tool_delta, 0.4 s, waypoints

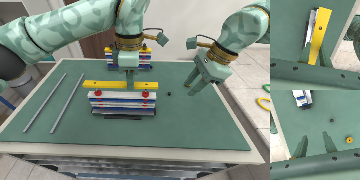R 193 287 285, -27 96 2, 4 -1 100, 41. L -14 256 275, 0 100 -5, -4 -5 -100, 24. Base. Head -4 46. Camera 426, 0 73 69, 100 0 0

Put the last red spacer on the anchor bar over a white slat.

R500500500500500500500 L500497520500500501491 B500500500
